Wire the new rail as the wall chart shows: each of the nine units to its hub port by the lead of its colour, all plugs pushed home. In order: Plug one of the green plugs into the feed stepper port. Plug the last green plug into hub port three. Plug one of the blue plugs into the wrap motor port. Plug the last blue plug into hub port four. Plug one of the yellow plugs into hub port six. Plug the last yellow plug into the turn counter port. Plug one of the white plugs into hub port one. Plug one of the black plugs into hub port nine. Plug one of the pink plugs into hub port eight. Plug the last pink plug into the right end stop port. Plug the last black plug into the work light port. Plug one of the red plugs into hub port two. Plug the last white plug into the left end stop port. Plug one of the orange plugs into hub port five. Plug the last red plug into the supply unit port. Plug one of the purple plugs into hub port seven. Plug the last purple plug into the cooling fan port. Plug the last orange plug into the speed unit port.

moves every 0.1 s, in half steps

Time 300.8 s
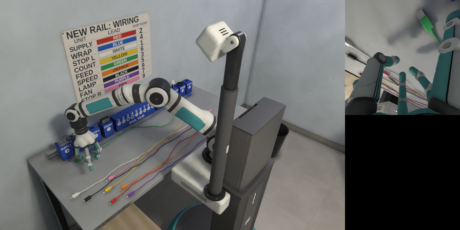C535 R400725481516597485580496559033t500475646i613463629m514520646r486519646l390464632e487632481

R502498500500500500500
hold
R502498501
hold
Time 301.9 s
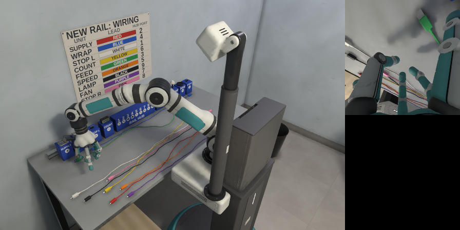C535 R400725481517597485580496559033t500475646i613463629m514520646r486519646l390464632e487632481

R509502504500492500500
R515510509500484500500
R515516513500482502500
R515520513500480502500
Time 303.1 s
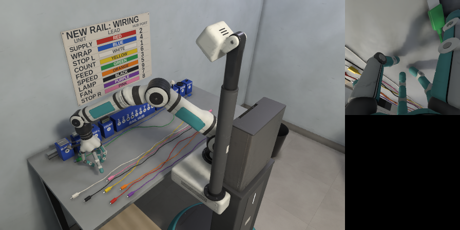C535 R405734484519598488568496573033t500475646i613463629m514520646r486519646l390464632e487631482

R526496481
R525494484
R515486492
R504476501498498500500
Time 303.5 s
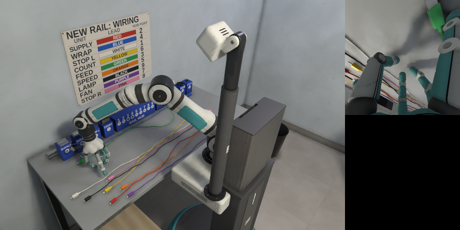C535 R410733480519598488568496573033t500475646i613463629m514520646r486519646l390464632e490628480

R497460505499492502500
R493452506497484505500
R489454507496472507500
R482462511493462512500
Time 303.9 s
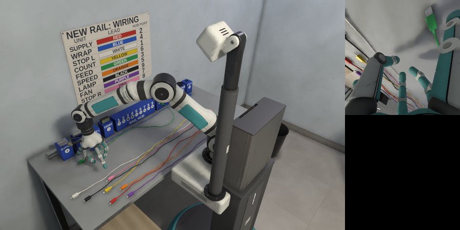C535 R408724481517598488558500582033t500475646i613463629m514520646r486519646l390464632e492625480

R478468512494454516500
R475472514494446518500
R473478515494444518500
R473484515494442518500
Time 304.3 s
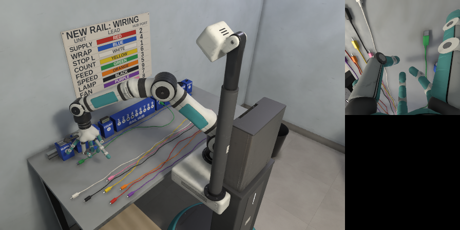C535 R402719485509599488521510597033t500475646i613463629m514520646r486519646l390464632e493625482

R473488515496442517500
R473490515496442519500
R471492515498442519500
R473496515500444518500
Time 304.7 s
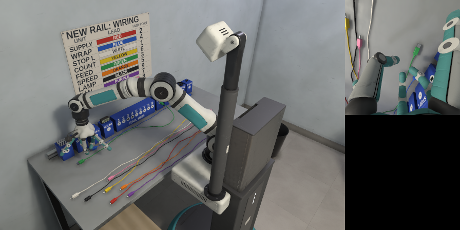C535 R395717487502599488481513597033t500475646i613463629m514520646r486519646l390464632e492626483

R475502514500446518500
R479506513502450516500
R482510511503458514500
R483514508503466512500
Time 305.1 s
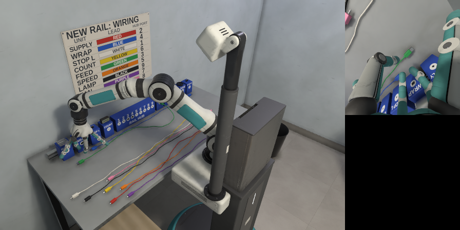C535 R389719491494599488440506580033t500475646i613463629m514520646r486519646l390464632e490628484

R489520507502478508500
R495524503501486506500
R500516502
hold
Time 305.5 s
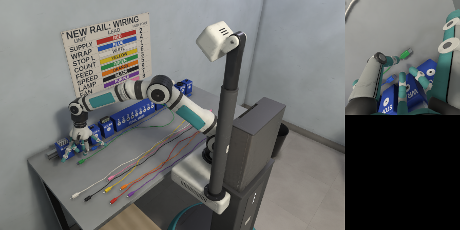C535 R387723492491599488431503572033t500475646i613463629m514520646r486519646l390464632e489630485

hold
hold
R499508494498506500500t500503500m498497500r501498500l497499497
R496520491498514500500t500502499m499498499r501499499
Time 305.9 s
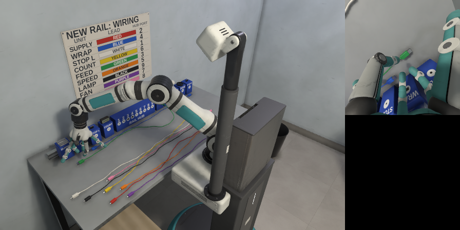C535 R386725491490599487433503574030t500477646i613463629m514519646r487518646l390464632e488630485

R494534491500516500500t500505497i497501503m497496498r503496498l499500499
R496544493500512502500t500502500i500499500m499499500r501499500l497499497
R499540494500508502500t500501500i499500500m499499500l498499498
R501530498t500504499i498501502m498497499r502498499l500500499
